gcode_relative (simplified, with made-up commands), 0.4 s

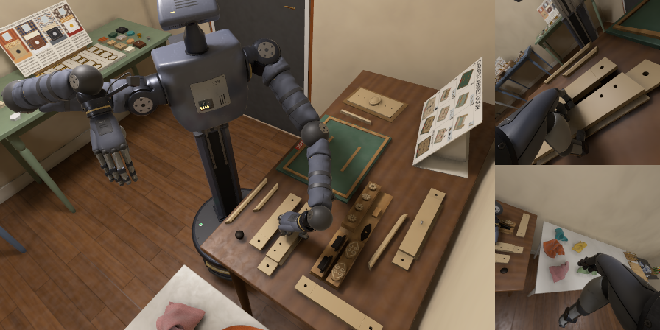R 402 -300 451, 0 0 -100, 100 0 0, 96, tips 15 -12 123, 21 106 124, 4 106 125, -13 107 122, -28 104 102. L 523 107 10, 0 0 -100, 86 50 0, 28, tips 16 -18 108, 16 -77 107, 6 -44 66, -10 -41 58, -21 -40 53. Base. Camera 1106 -170 1052, -67 17 -72, 36 93 -11

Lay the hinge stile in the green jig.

T2 G91 G1 X-3.8 Y7.7 Z41.3 A0.2 B-0.1 C9.8 S12.7
T2 M100 (middle) 0.0 -0.1 -2.4
T2 M100 (ring) -0.4 -0.8 -1.5
T2 M100 (little) -0.5 -1.0 -1.6
